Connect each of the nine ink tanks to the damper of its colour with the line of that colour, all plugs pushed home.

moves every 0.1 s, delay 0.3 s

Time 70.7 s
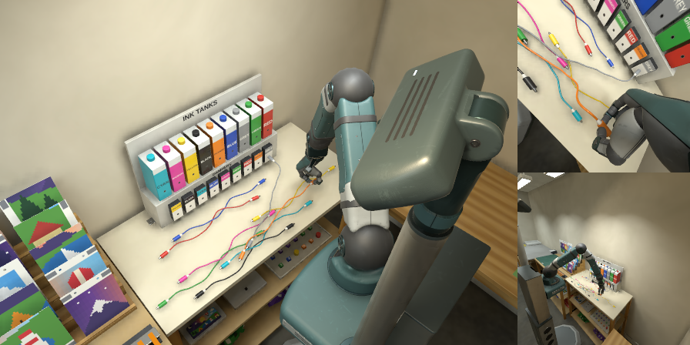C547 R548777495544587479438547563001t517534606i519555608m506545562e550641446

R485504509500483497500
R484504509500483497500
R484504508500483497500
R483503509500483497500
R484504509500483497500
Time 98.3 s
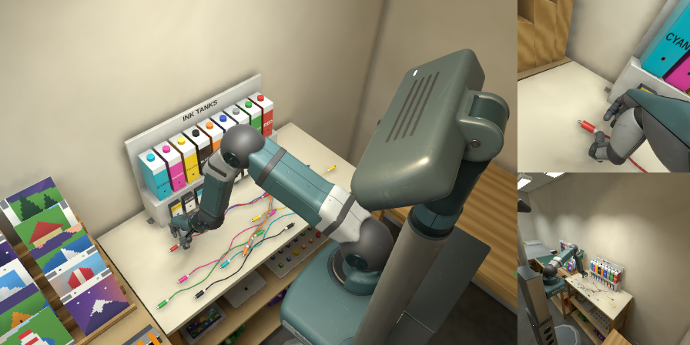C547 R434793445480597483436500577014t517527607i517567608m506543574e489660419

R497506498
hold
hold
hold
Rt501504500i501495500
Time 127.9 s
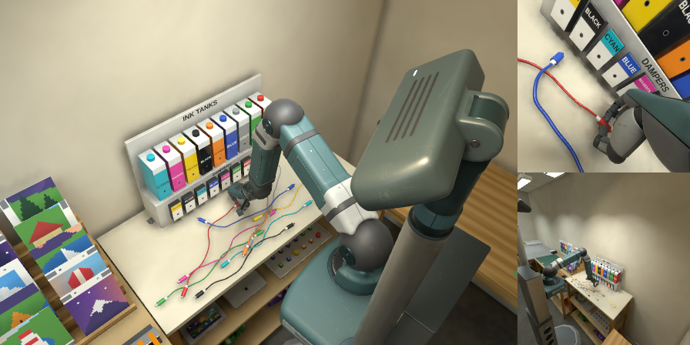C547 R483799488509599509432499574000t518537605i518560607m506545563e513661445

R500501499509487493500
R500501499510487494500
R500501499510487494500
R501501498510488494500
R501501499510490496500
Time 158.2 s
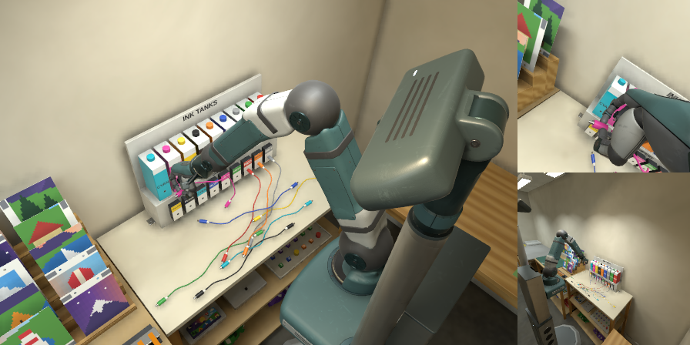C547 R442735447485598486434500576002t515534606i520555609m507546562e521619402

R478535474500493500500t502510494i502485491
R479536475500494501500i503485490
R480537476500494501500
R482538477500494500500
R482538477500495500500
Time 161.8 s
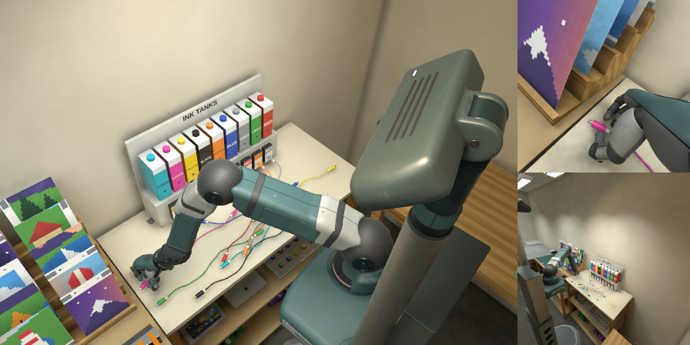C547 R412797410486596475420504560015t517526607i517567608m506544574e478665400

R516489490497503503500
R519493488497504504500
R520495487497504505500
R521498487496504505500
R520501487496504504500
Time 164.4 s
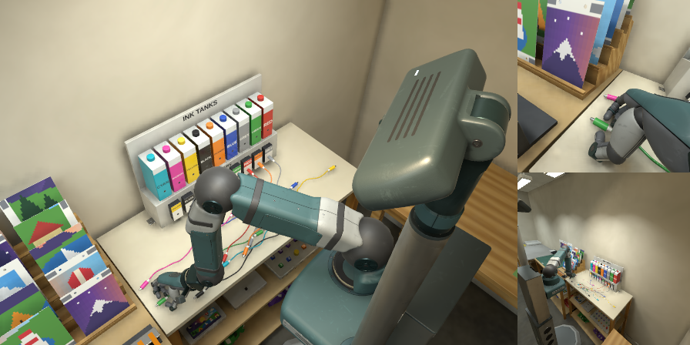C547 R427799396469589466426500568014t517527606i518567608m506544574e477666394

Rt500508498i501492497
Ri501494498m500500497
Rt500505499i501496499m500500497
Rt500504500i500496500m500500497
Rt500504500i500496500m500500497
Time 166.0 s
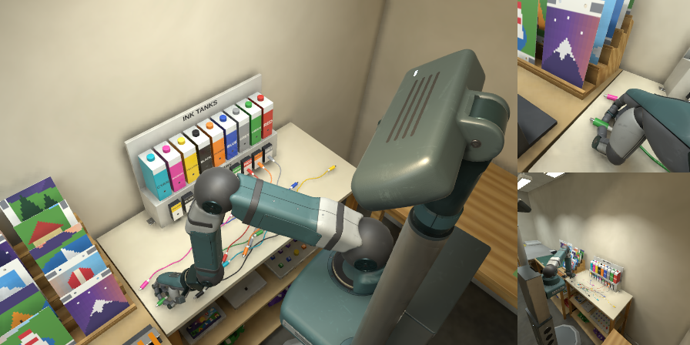C547 R427799396469589466426500568001t518535605i519558607m506545563e477666394

R501493500t500502500i500498499
hold
hold
R499497499502497499500t501505498i501495497m500500501
R500494497504495497500t501506498i501494497
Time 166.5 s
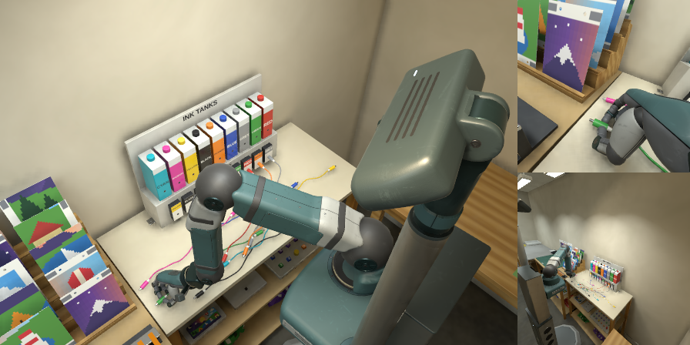C547 R427796396469589466426500568002t518535606i518558607m506545563e478663394

R500492496505493496500
R500491495507491496500m500500499
R500488493508489495500
R500485492508488495500
R500483491507488495500
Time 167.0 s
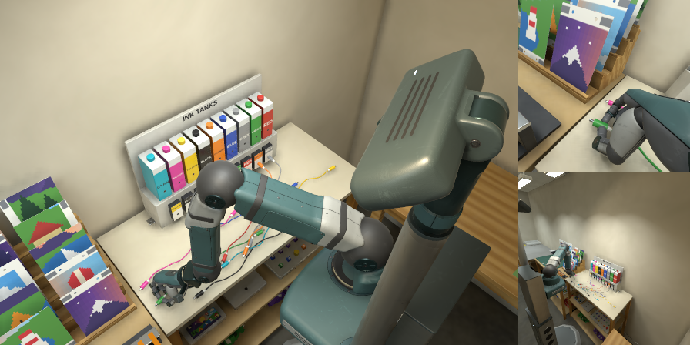C547 R427793395476592470421499561001t518535606i518558607m506545563e479660393

R500480489507489495500
R499475486505490496500
R500470483503492498500
R500465480501494499500
R499461478500494500500
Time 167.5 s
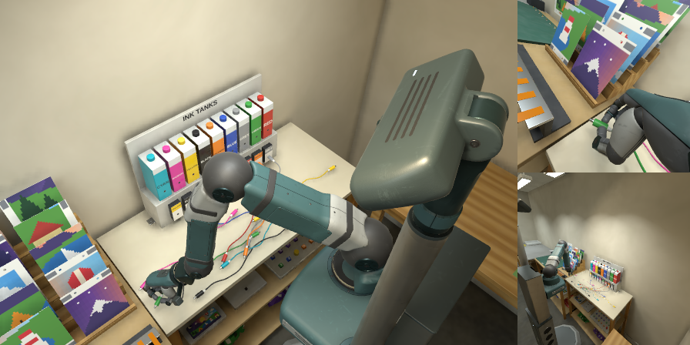C547 R427784390490597479409500542001t518535606i518558607m506545562e483650389

R499458478500495500500t501506497i501493496
R498457482500496499500t501505498i501494497
R496456488t501506497
R494455493500499500500t501505498
R493455498
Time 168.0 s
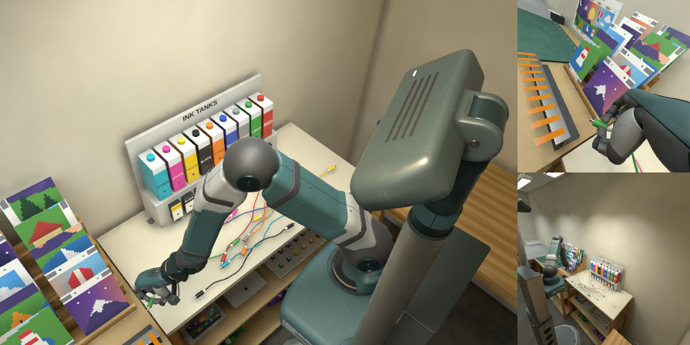C547 R427766381493598481406499533001t518535606i518558607m506545562e494634383

R492456501
R492462503500501500500
R493470504
R495478505500501500500
R496485504
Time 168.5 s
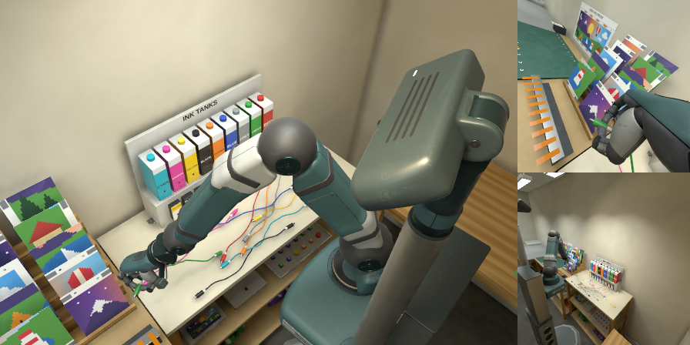C547 R424742378493598481405500530001t518535606i518558607m506545562e510621380

R498492502
hold
hold
hold
hold
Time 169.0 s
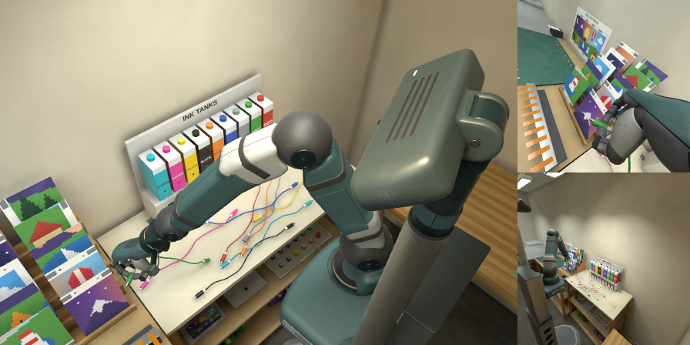C547 R422730380493598481405500532001t518535606i518558607m506545562e516618381

R503498505500501500500
R506495509500502500500
R509492513500503500500
R511490516500504500500
R513489519500505500500
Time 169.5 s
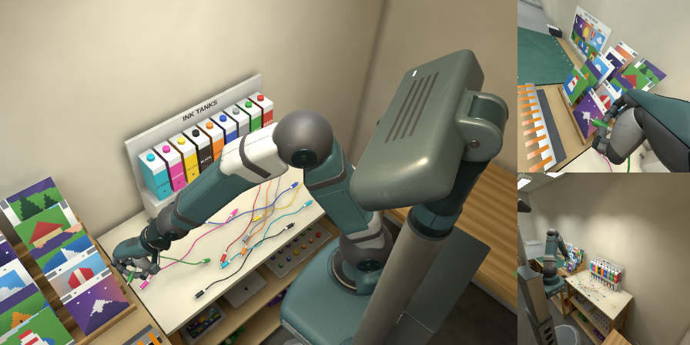C547 R422730381493598481406500533001t518535606i518558607m506545562e516617381

R515488521500505500500
R516488522500505499500
R516489523500505499500
R516490523500505500500
R515490522500505500500
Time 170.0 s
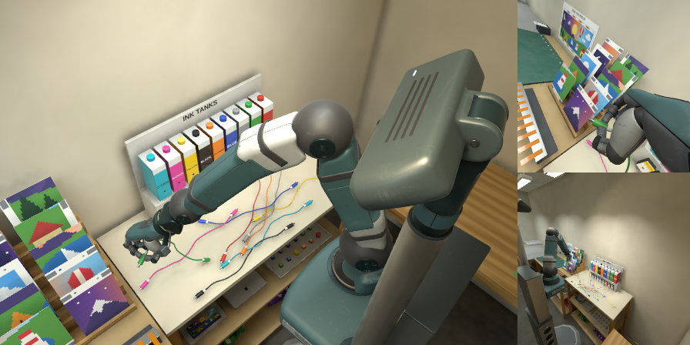C547 R428725389491598481408500539001t518535606i518558607m506545562e524614383

R516490522500506500500
R516490523500506500500
R516491523500506499500
R516491522500506499500
R515492521501505500500
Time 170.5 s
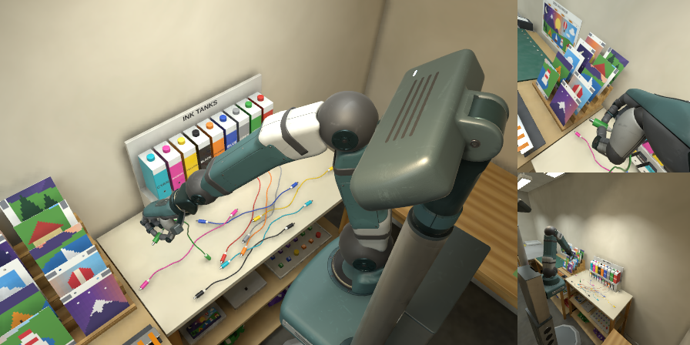C547 R438719402489598482413500550001t518535606i518558607m506545562e534611384

R515493520501505500500
R513494517500505500500
R510494516500504500500
R509487519500505499500
R510479524500506499500
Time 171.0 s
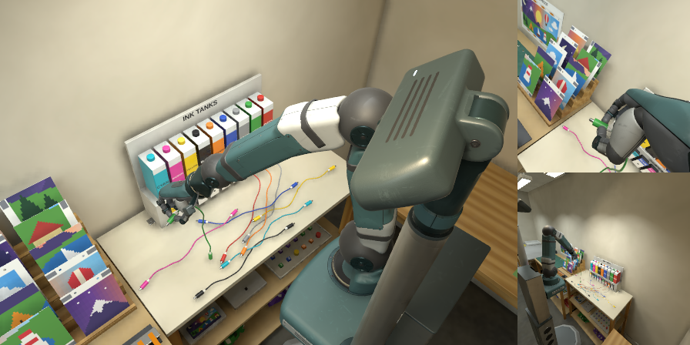C547 R446714412487598483419500559001t518535606i518557607m506545562e542609383

R510475526500506500500
R511476526500507500500
R511480529500507500500
R513485533501508500500
R516490542500510500500
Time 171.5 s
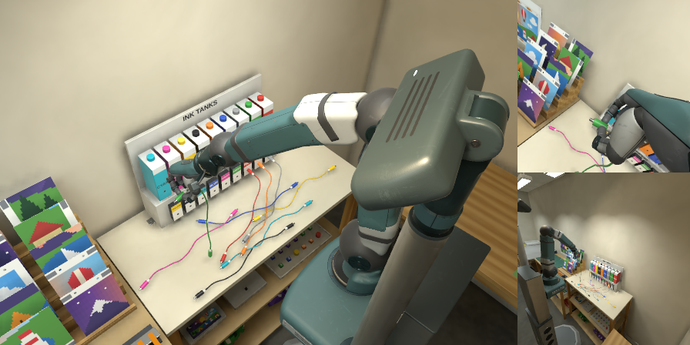C547 R451705424486598484426500567001t518535606i518557607m506545562e549608382

R519494548500512500500i502493496
R518502544500511499500
R516508538500509499500t501507497i502492495
R515513533501507500500t501508496i501491494
R513515529501507500500t501510496i501490494
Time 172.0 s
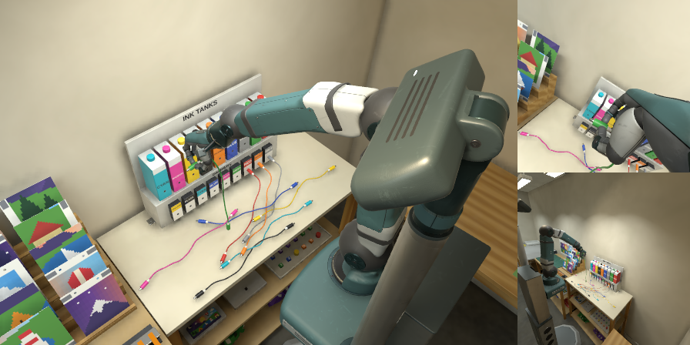C547 R458699441483598487438500578001t518535606i519557607m506545562e551608382

R513516527500506500500t501511495i501489493
R512515526501506500500t501507497i501492495
R508509517t501504498i501494496
hold
Rt501505498
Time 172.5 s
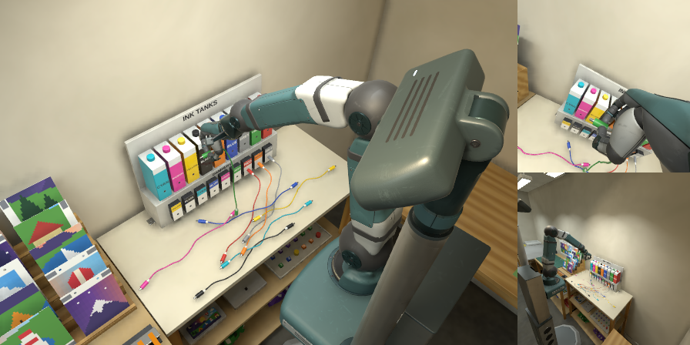C547 R465706460482598489451501587000t518536606i518557607m506545562e546609388

hold
Ri501494497
hold
hold
hold
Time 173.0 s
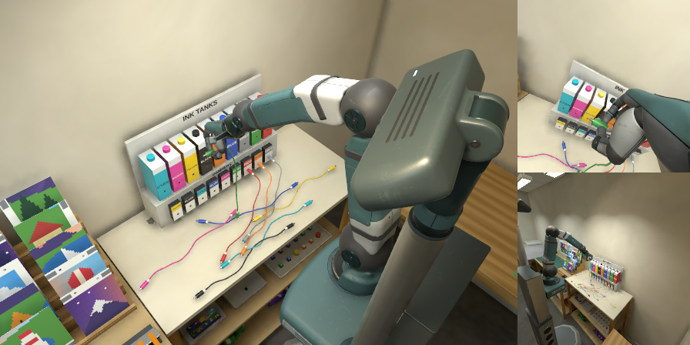C547 R467707462482598490452500588002t518535606i519557607m506545562e545609390

hold
hold
hold
hold
hold
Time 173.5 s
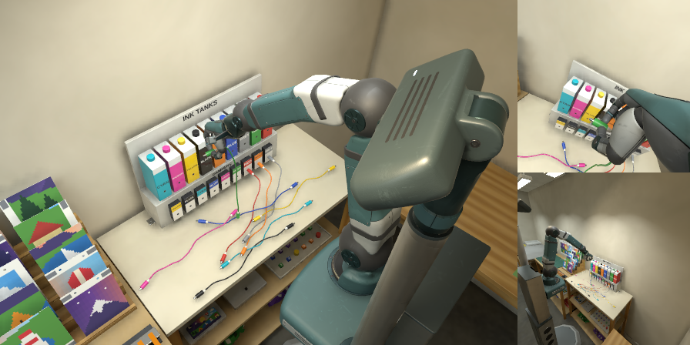C547 R467707463482598490452500588001t518535606i519557607m506545562e545609390

R503501500500501500500
R505503501
R506503501500501500500
R506503501500501500500
R506503501500501500500
R506504500
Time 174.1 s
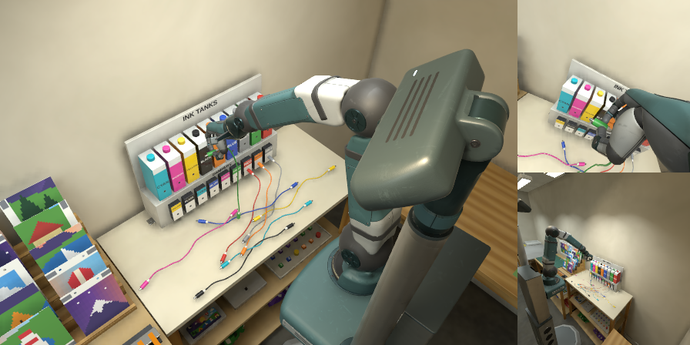C547 R468708463482598490453500588001t518535606i519557607m506545562e545609390

R502504494
R498505487500498500500
R496506482500496500500
R494508478500495500500
R492511473500494500500
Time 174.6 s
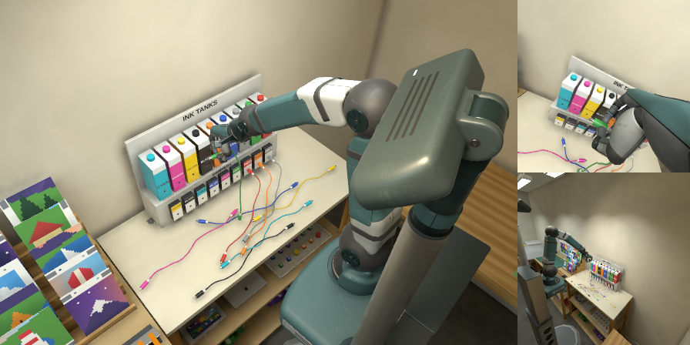C547 R470710461481598490454500589001t518535606i519557607m506545562e546609390

R491514469500493500500
R489517466499492500500
R486520463499491500500
R483523463500490500500t501506498
R482526463500490500500t501507497i502492495
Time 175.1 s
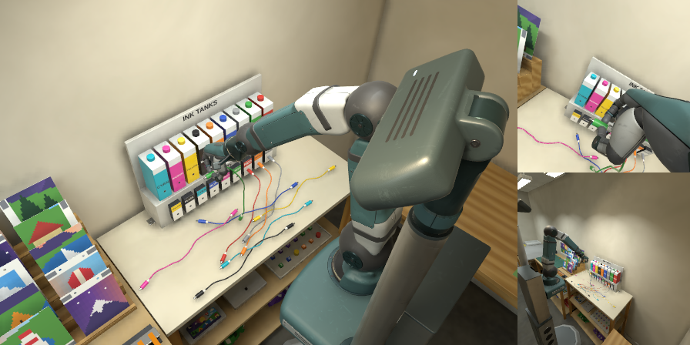C547 R466716447483598489444500583001t518535606i519557607m506545562e546609388

R481528464499490500500t501509496i502491494
R480529465499490500500t501510496i502490494
R480530467500491500500t501511495i502489493
R480531469500491501500t501512494i502488492
R480532470500491501500
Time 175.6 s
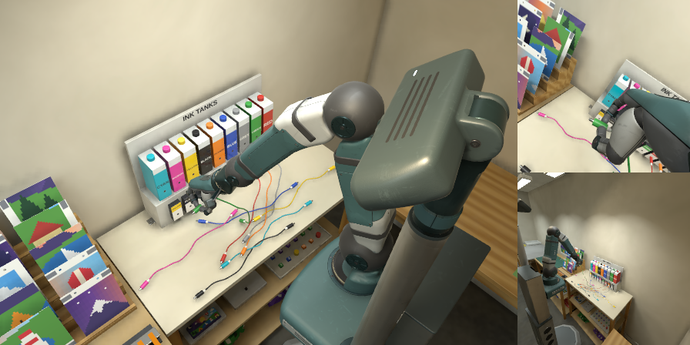C547 R458730428486598485430500571001t518535606i519557607m506545562e537610390

R481534471500492500500
R481535472499493500500i498488492
R482536473500493501500
R484537475500493501500
R486538477500494500500
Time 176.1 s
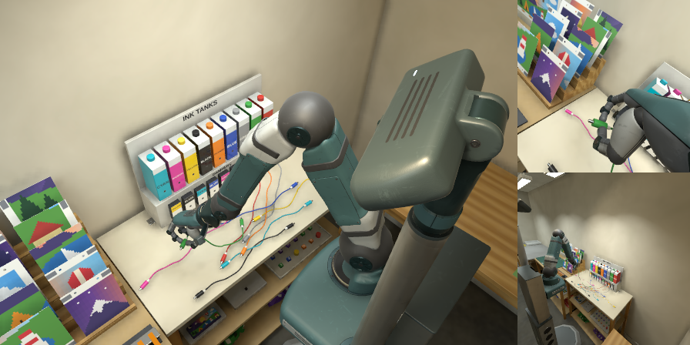C547 R447748412488598483419500558000t517535606i524556607m506545562e519618393

R487540478500495500500
R488541479500495501500
R488541481500495501500
R489541482500496500500
R491538484499498501500
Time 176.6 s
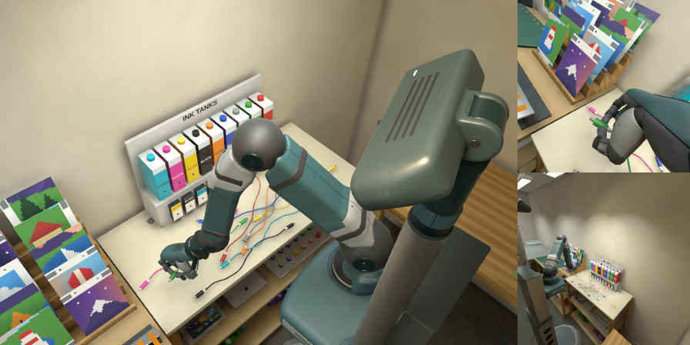C547 R439769400490598482412500548000t518536606i519557607m506545562e498632393

R492534486497500503500
R494528489496502504500
R496522492496504504500t503512494
R497516495496504503500t503510495i502490493
R498512496496504503500t502506498i501493496
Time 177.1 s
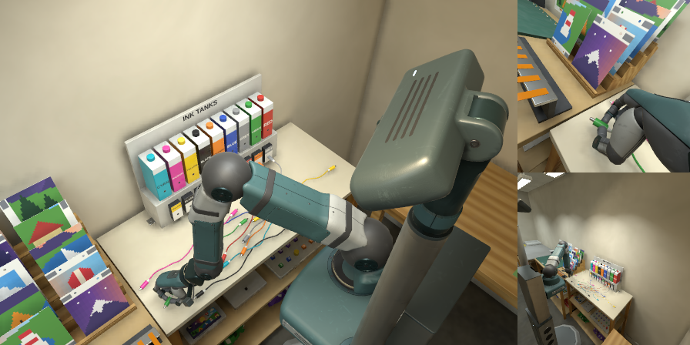C547 R434790391489597479411499545000t518536606i519557607m506545562e483652391

R499508497t501504499i501494497
R500506498498502502500
R500503499499501501500t501505498i501494496
hold
hold
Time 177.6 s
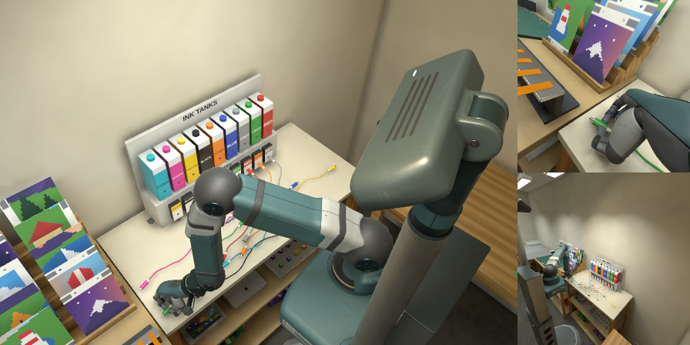C547 R432797389482595474414498550001t519535607i518557608m506545562e478661389

hold
Rt500503499i500497498
Rt500500501i500499500
Rt500498500i500502500
Rt500496500i499504500
Rt500492499i499510499m500499503
